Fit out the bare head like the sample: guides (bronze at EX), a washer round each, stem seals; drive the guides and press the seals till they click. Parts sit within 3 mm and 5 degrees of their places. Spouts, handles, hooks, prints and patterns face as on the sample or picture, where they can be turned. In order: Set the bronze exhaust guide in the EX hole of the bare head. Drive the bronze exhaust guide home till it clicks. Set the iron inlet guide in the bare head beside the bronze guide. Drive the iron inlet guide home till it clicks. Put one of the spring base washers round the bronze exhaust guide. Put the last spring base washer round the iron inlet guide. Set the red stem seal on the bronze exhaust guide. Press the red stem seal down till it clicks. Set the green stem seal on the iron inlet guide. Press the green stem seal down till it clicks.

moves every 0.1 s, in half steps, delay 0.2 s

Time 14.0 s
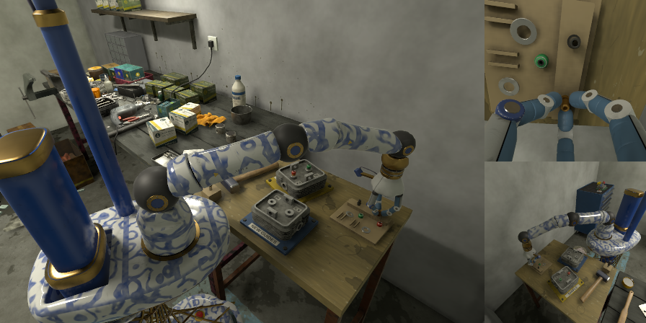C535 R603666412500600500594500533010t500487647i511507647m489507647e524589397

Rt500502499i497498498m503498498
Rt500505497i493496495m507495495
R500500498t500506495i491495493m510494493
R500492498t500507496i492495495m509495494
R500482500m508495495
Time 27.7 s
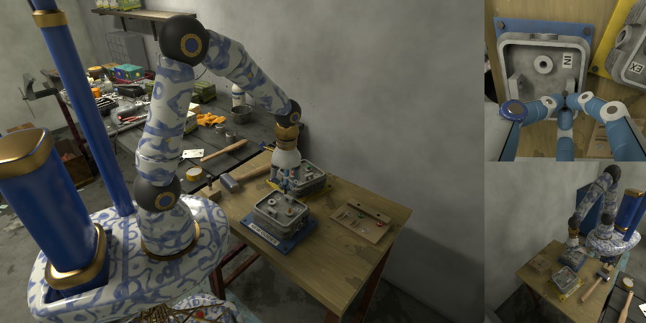C535 R524643420501600500595499531005t500490646i508505646m490506647e468527393

R488518500
hold
hold
hold
R502500500
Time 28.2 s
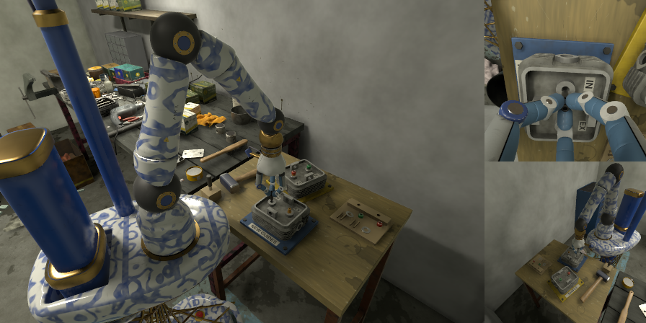C535 R515648419500600499595500531005t500490646i508505646m490506647e466526393

R502506500
R502510500
R502510500
R500510500
R500512498
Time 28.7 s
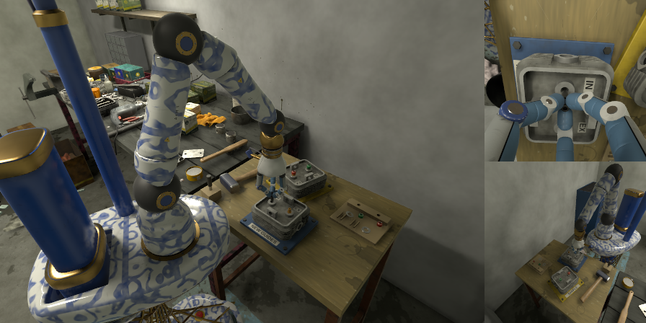C535 R516650419500600500595500531005t500490646i508505646m490506647e467527394

R500512500
R500510500
R500510500
R500512500
R500512500
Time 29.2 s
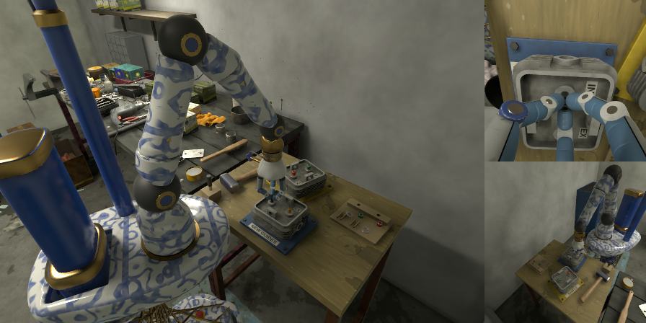C535 R516653419500600499595500531005t500490646i508505646m490506647e469528395

R500510500
R500508498
hold
hold
Rt500504498i493498497m507496496
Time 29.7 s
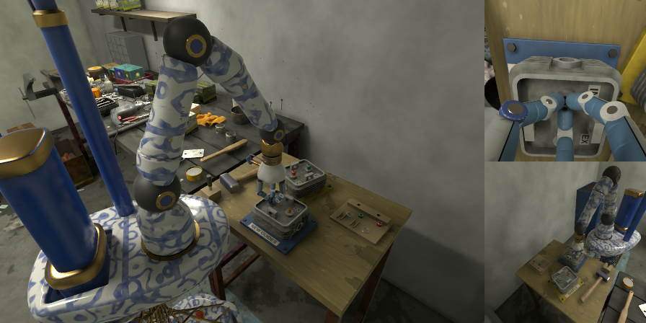C535 R516655419500600499595500531005t500490646i509505647m490506647e471529396

Rt500502499i497499499m503498498
Rt500499500i501500500m499500500
Rt500499500i501500500m499501500
Rt500498500i501501500m498501500
Rt500498500i502501500m498501500
Rt500497500i502502500m497501500
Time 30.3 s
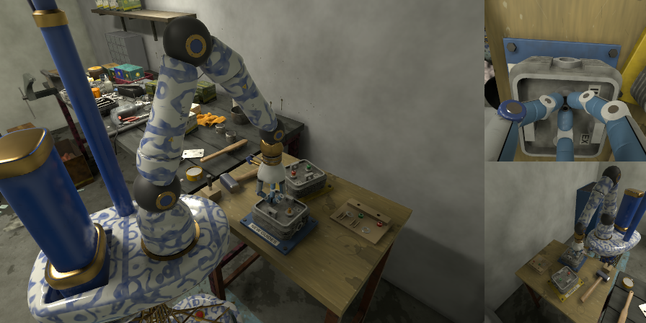C535 R516655419500600500595500531008t500489646i510505647m489506647e471529396

Rt500498500i502501499m499501500
Ri502501500
Rt500499500
R500498502i501501500
R500486500
R500474498
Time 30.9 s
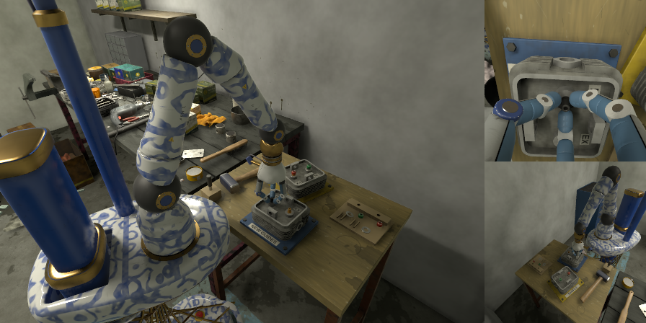C535 R516655419500600499595500531013t500486646i513507647m487508647e471529396

R500478498
R500490500
hold
hold
Rt500502500i498499500m502499500
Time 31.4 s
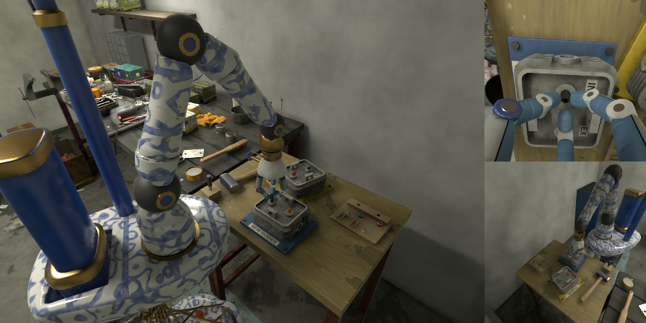C535 R516652419500600500595500531014t500485646i513508646m487508647e468527394

Rt500504500i496498500m504497500
Rt500504500
Rt500504500i496497500m504497500
Rt500504500i496497500m505497500
Rt500504500i496497500
Rt500504500i495498500m505497500
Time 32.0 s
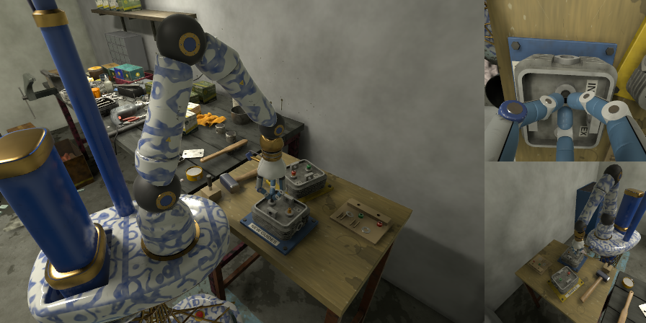C535 R516652419500600500595500531004t500490646i509505647m491505647e468527394

Rt500501500i498499499m502499499
Rt500504498i494497497m506496497
R500500500t500505497i494496496m507496496
R500504500t500505498
R500512500i494497497
R500518500
R498522500t500505498i493497497m507497497
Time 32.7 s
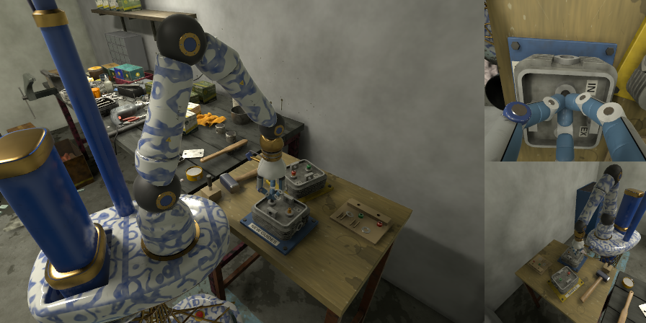C535 R516652419500600500595500531000t500492647i507503647m494503647e468527395

R498526500t500507496i489495494m511495494
R498526498t500508495i488494493m513494493
hold
hold
hold
R496506501t500506497i489495494m511495494
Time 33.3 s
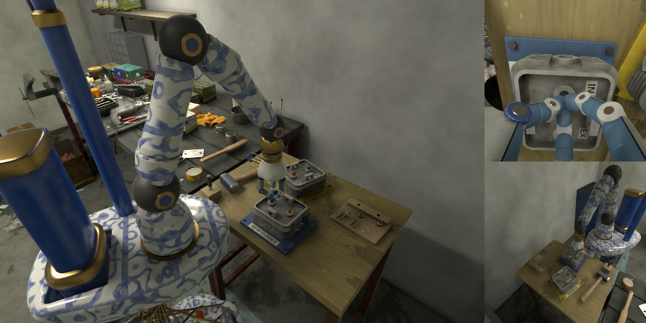C535 R516653419501600500595499530000t500495645i507502646m495502646e469528395

R500486498t500500499i496499497m504499497
R519468494t500492501i504504500m495504500
R543458488t500490501i507506500m492506500
R570470481t500491501i507505501
R587488478
R597508476
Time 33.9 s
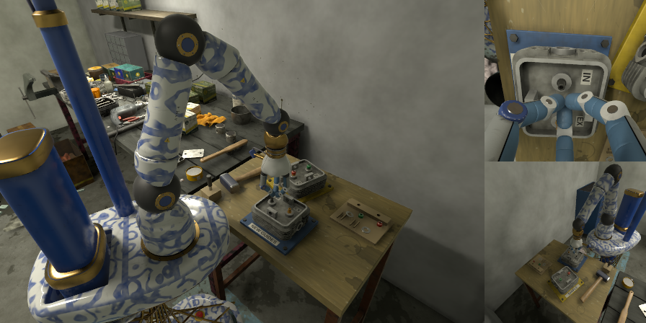C535 R520647418500600500595500531005t500489646i509505646m491505646e468527393

R597522474
R597528474
R595530475
R595530477
R595532477
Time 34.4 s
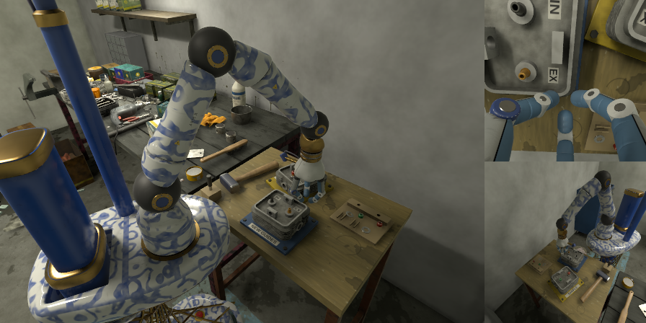C535 R545650411499600500595501531016t500484646i514508647m486508646e484535395

R595532477
R595532477
R595532477
R593532477
R580530479
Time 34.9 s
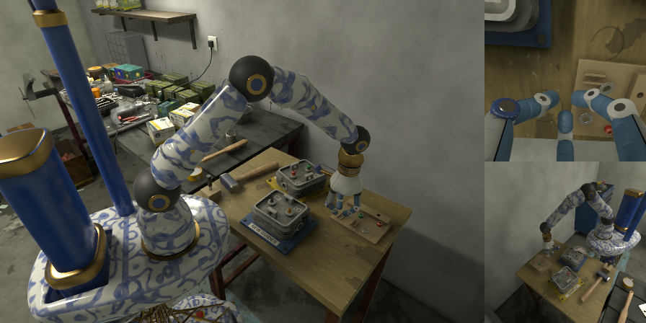C535 R570658404499600500595501531016t500484646i514508647m486508646e504550395

R562526485
R535520492
R514516497
hold
hold
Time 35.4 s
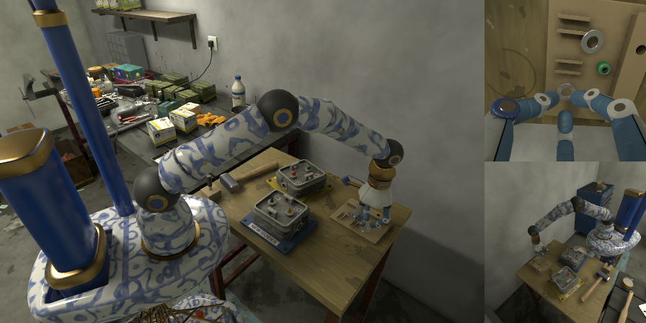C535 R588665399499600500595501531016t500484646i514508647m486508646e516566393

hold
R500508502
R500518502
R500520502
R498518500
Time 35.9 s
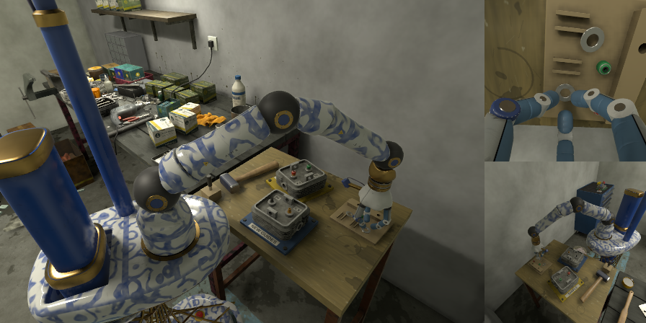C535 R589667399500600500595500531016t500484646i514508647m486508646e516567393

R498514500
R500508500
hold
R500500500
hold
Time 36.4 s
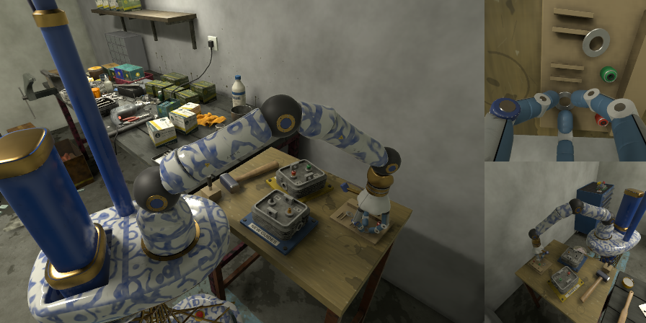C535 R589671399500600500595500531016t500484646i514508647m486508646e517569393

hold
R500502500
hold
R500502500
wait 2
Rt500504500i496498500m504498500
hold
Rt500505500i495498500
Rt500505500i495497500m499500500
Rt500501500i498499499m502499499
Rt500504498i494497497m506496497
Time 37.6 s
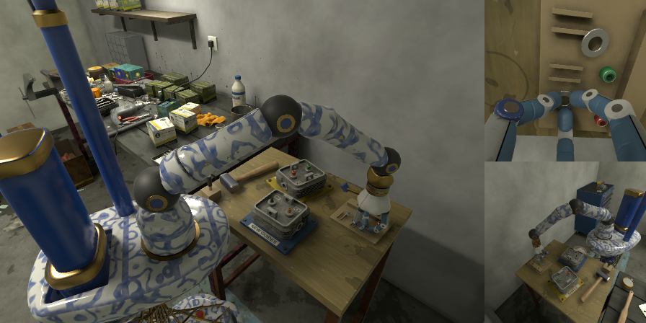C535 R589671399500600500595500531012t500487647i513507647m488507647e518569393

Rt500505497i492495495m509495496
hold
R500500498
R500492498
R492482499
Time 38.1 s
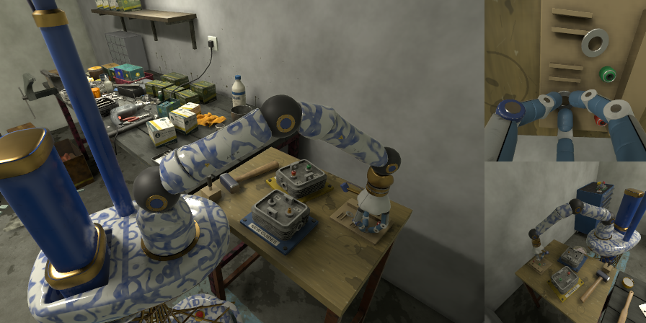C535 R589671399500600500595500531011t500487647i512506647m488507647e517569393

R476470502
R454466506
R430462509
R416462509
R410462508
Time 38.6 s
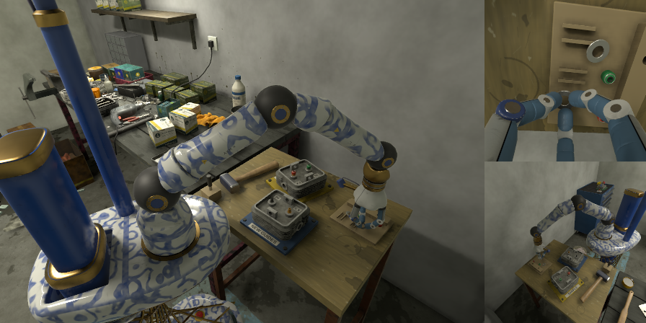C535 R584666400500600500595500531011t500487647i512506647m488507647e513562393

R410464508
R410466508
R410466510
R408466511
R408468509
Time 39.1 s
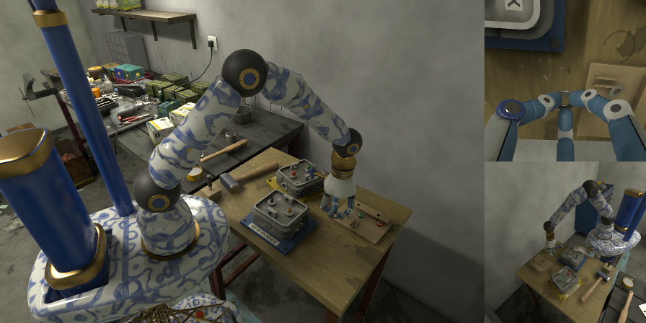C535 R563657402501600500595499531011t500487647i512506647m488507647e497543394

R406472509
R414480508
R426490507
R446496506
R470500503500500502500
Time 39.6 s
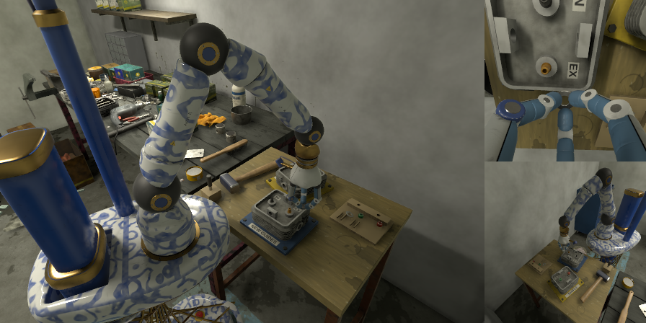C535 R536649405501600500595499531011t500487647i512506647m488507647e478530391

R486500503
hold
hold
hold
R502512500
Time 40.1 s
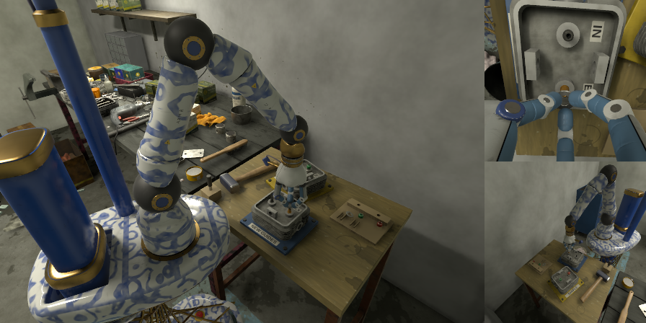C535 R528648406500600500595500531011t500487647i512506647m488507647e473528390

R502524498
R502528498
R500526500
R500520500
R500514500
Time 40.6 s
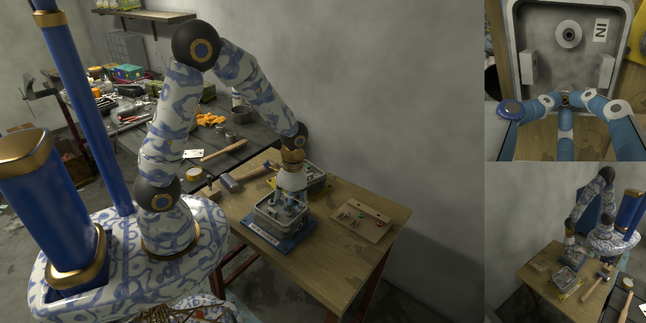C535 R529652406500600500595500531011t500487647i512506647m488507647e476529392

R500508500
R500508500
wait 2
R500502500
R502500500
R502502500
R500504500
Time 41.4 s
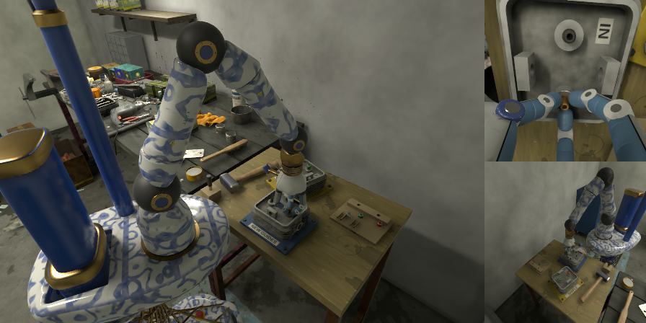C535 R529656406500600500595500531011t500487647i512506647m488507647e478531392

R500506500
hold
hold
R502502500
R502500500
R502502500
R500504500
R500506500
hold
hold
R502502500
R502500500
R502502500
R500504500
R500506500
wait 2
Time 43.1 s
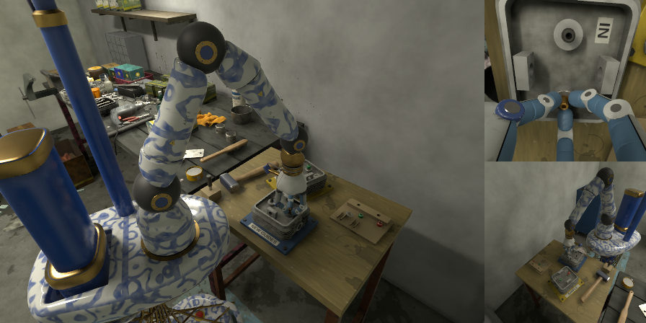C535 R529656406500600500595500531011t500487647i513506647m488507647e478531392

R502502500
R502500500
R502502500
R500504500
R500506500
hold
hold
R502502500
R502500500
R500502500
R500504500
R500506500
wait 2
R502502500t500505497i492497496m507496496
R502500500t500501499i497500498m502499498
R500496500t500497499i501502499m498501499
R500490500t500496500i503503500m496502500
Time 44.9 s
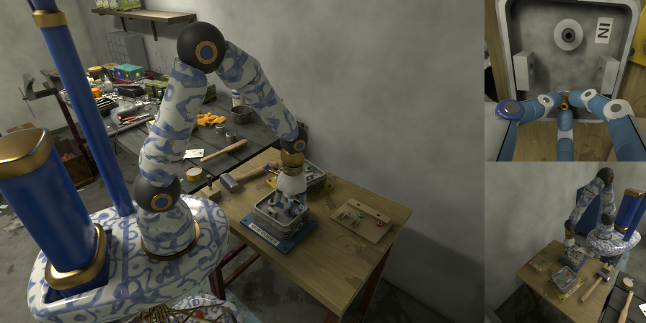C535 R529656406500600500595500531011t500486647i513506647m488507647e478531392

R500478500t500496500i504503500m496503500
R504468501
R525464506501500504500t500499500i501501500m499501500
R550470509500502510500
R578492514499502514500
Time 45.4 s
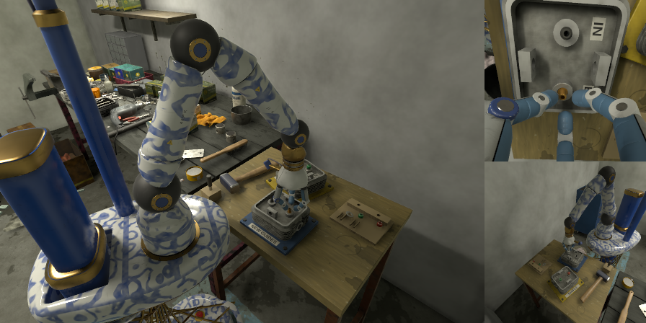C535 R530650407500600500595500531020t500482647i516509646m485509646e475529391

R593514518499500514500e585554533
R599528521501500514500
R597534521501502514500
R595536517501502514500
R597538519501502514500
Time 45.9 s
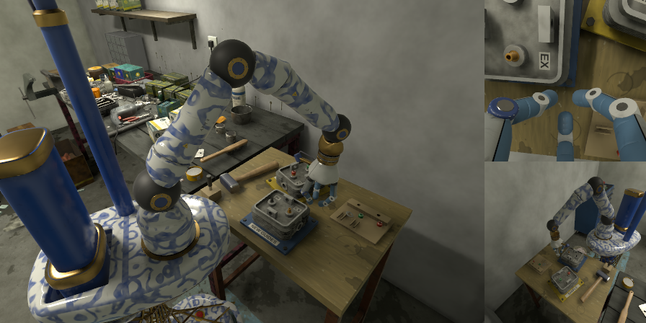C535 R552651411487599500595513530020t500482646i516509647m485509646e492540397

R597538519500502512500
R593538518500500512500
R580536516500500510500
R563534513499502508500
R534524506501502504500
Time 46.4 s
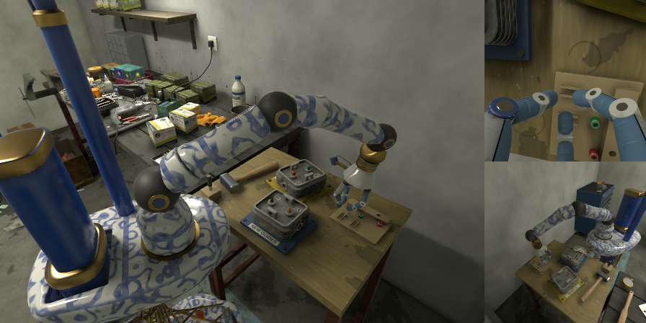C535 R576661415473596500592526529020t500482646i516509647m485509646e516570400

R513518502500500502500
hold
hold
hold
R500500500
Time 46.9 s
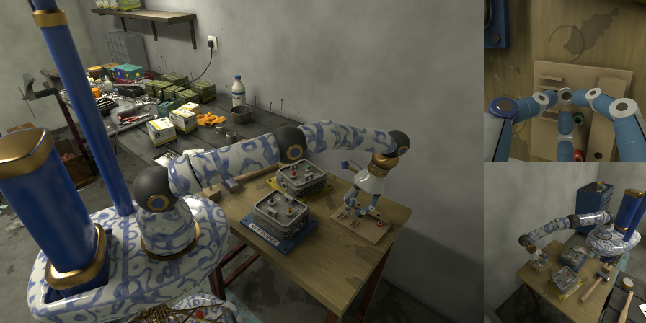C535 R583666416469595499591530528020t500482646i516509647m485509646e524592399

R500502500
R500508498502500502500
R500516498505500503500
R498520498
R496518501
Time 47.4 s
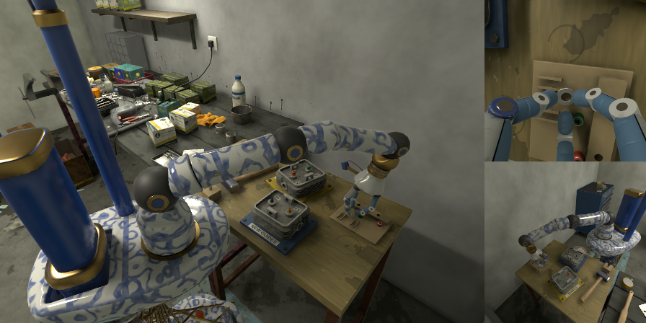C535 R583667416469595501591530529020t500482646i516509647m485509646e524592399

R494512501
R496508501
hold
hold
hold
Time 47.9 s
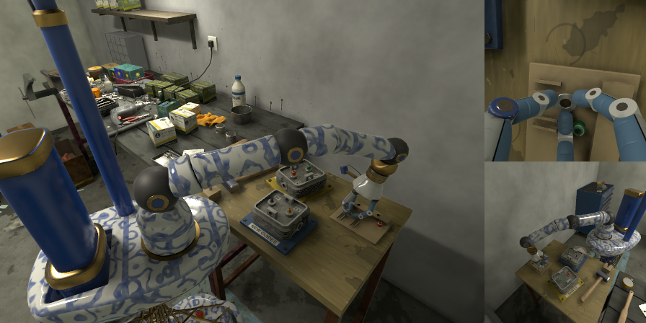C535 R582670416468595501591530529020t500482646i516509647m485509646e524593399

Rt500505500i496498500m503498500
hold
Ri496498500m504498500
Rt500505500i500500499m499501500
Rt500505500i500500499
Rt500505500
Rt500501500i498499500m502499500
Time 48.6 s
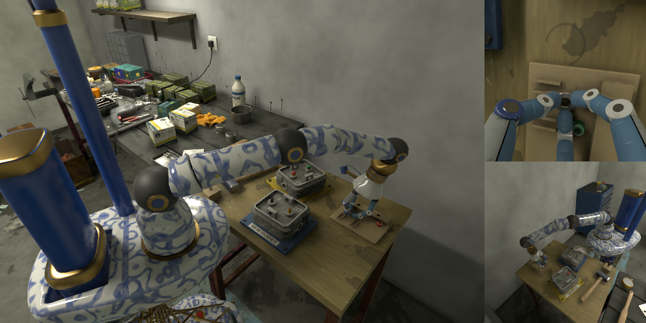C535 R582670416468595501591530529014t500487647i514508647m486508647e524593399

Rt500503498i494497498m506496498
Rt500504497i493496497m508495497
hold
R500498500
R500492500
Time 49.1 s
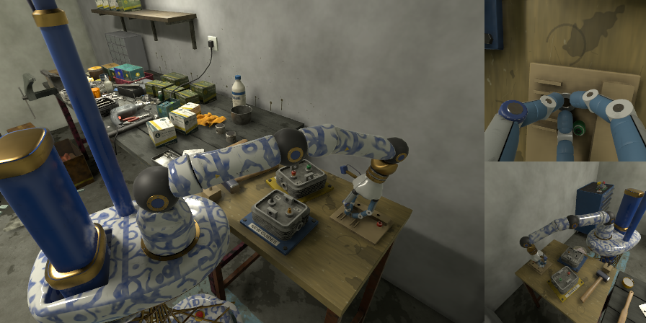C535 R582670416468595501591530529012t500489647i513507646m485508647e524593399

R492480499
R476468500499500496500
R450458503500500490500
R423454504500500488500
R407452503500500488500
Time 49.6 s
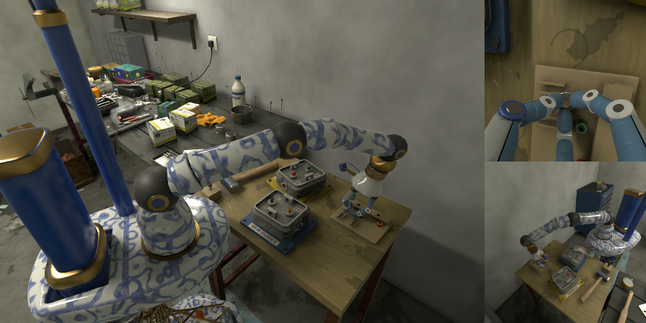C535 R580667416469595501591529529011t500489646i512508646m486507647e522585399

R400456500498500488500
R398458500498500488500
R399460502500500488500
R397466503500500488500
R397472503498500488500
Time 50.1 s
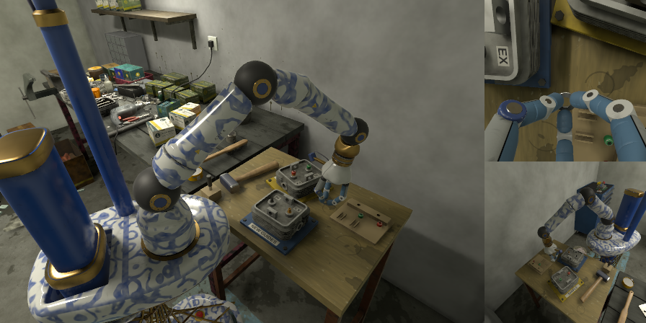C535 R557655417482598501594517529011t500489646i512508646m486507647e502549400

R395478503498500490500
R393488503500500490500
R401494502500500490500
R415498503499500492500
R440500503499500494500
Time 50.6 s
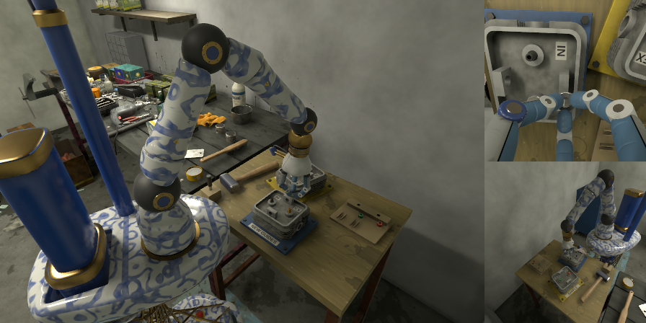C535 R530648419495600501596505528011t500489646i512508646m486507647e477531396

R465500500
R484500499
hold
hold
hold
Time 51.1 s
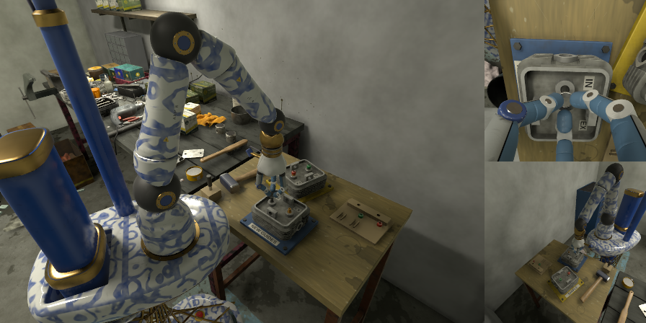C535 R515648419500600500596500528011t500489646i512508646m486507647e466526393

R500510500
R500522500
R500528500
R500526500
R500520500
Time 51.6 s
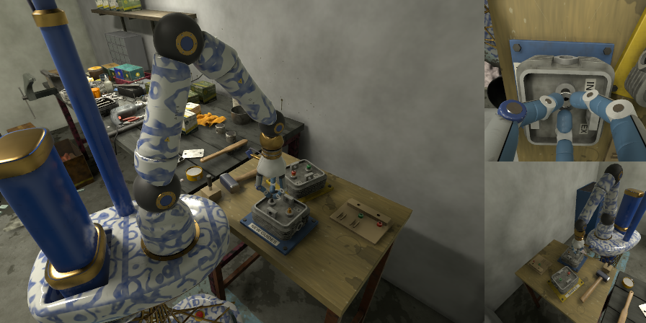C535 R515650419500600500596500528011t500489646i512508646m486507647e468527394

R502512500
R500508500
R500506500
R500504500
hold
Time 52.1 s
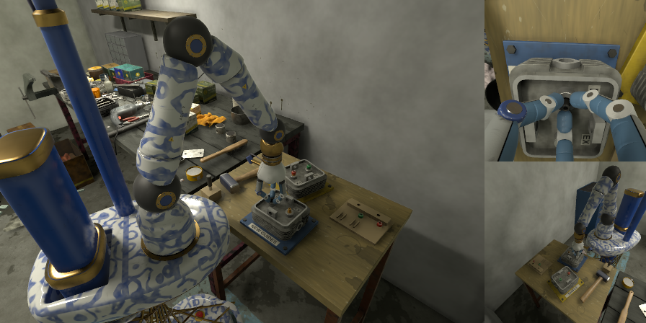C535 R515655419499600500596500528011t500489646i512508646m486507647e471529396

hold
R500500500t500504498m506497497
R500498500t500499499i499499498m502499498
R500494500t500493500i503501500m498502500
R500490500t500491500i505502500m497503500
R500478500t500492501i505503501m496503500
R500468500
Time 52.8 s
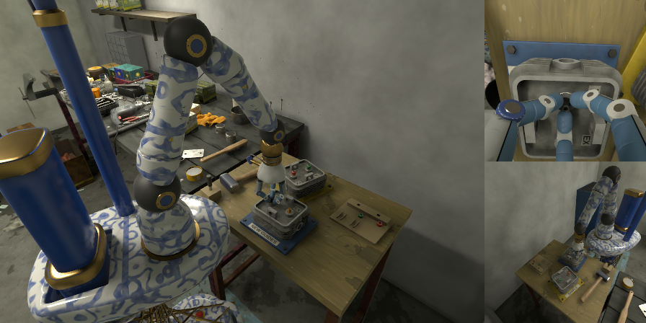C535 R515656419500600500596500528012t500489646i513507646m486507646e471528396

R500466500m499501500
R500474498
R500484500
hold
hold
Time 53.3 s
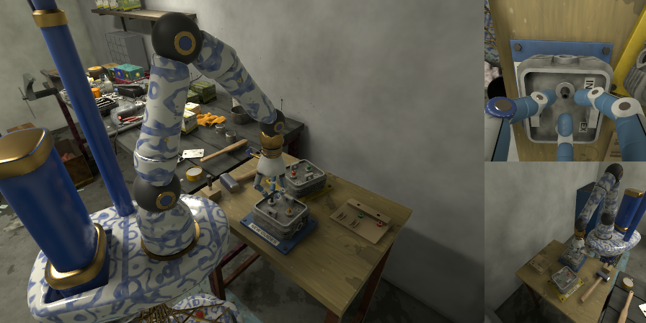C535 R515648419500600500596500528024t500480647i517510647m482510646e466526393

hold
Rt500497501i502501501m497501501
Rt500482505i515509505m485508505
Rt500461505i534520505m465520505
Rt500449500i546527500m454527500
Rt500456495i541523495m459523495
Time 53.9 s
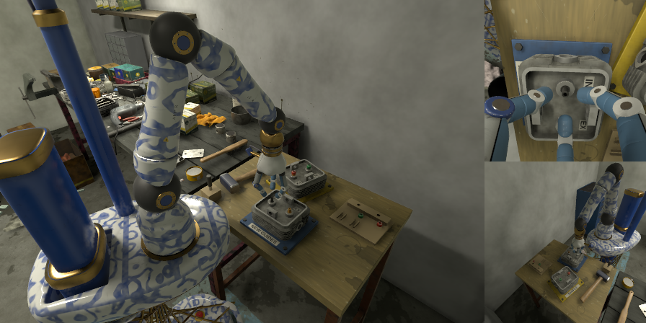C535 R515648419500600500596500528032t500475648i521512648m479512648e466526393

hold
Rt500488497
hold
Rm499501500
hold
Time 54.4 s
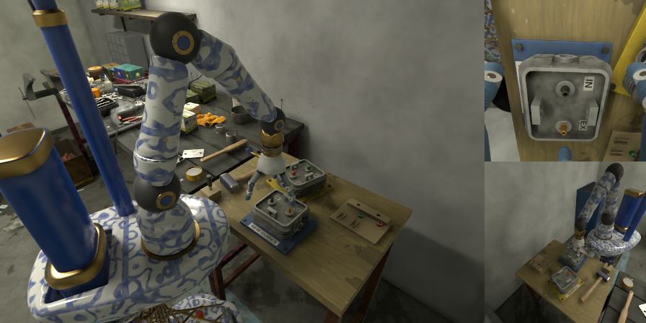C535 R515648419500600500596500528142t500419647i570540647m430540647e466526393

R504500499t500506500i496498500m504498500
R514500497500498498500i495497500m505498500
R530500495500494498500m504498500
R551500491500492500500t500503500i496498500m504498500
R569500487500490500500t500503500i495498500m504498500
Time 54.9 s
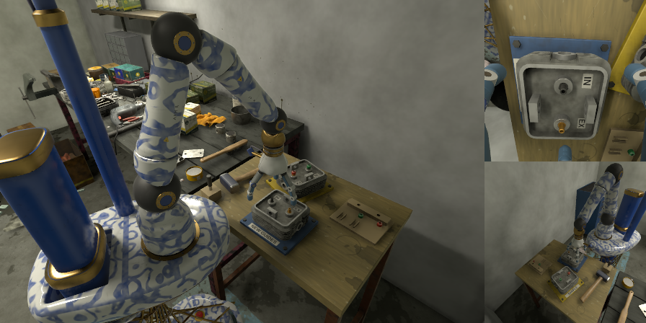C535 R517648419500600500595500530138t500423647i567538647m433539647e466526393

R579500486500492500500i495498500m504498500
R583500485500492500500t500503500i496498500m504498500
R585500485500492498500t500503500i496497500m504498500
R585500485500492498500t500503500i496497500m504498500
R585500485500492498500t500503500i496497500m504498500
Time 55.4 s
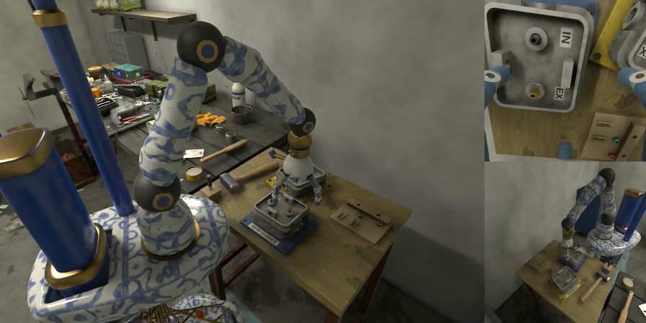C535 R537648415499600500593501537126t500427647i560535647m439536647e477531395

R585500485500492498500t500503500i496498500m504498500
R585500485500490498500t500503500i496498500m504498500
R585500485500490498500t500503500i496498500m504497500
R585500485500492498500t500504500i496498500m504497500
R585500485502492498500t500504500i496498500m504497500
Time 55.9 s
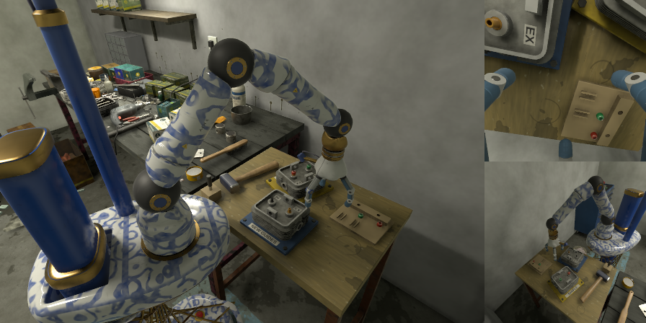C535 R557648411499600500590501544115t500432647i555532647m444533647e492539395

R585504485502492498500t500504500i496497500m504498500
R585510487500492498500t500504500i496497500m504498500
R585516487500492498500t500504500i495497500m504498500
R583520485500492498500t500504500i495498500m504498500
R579524486500492498500t500504500i495498500m504497500
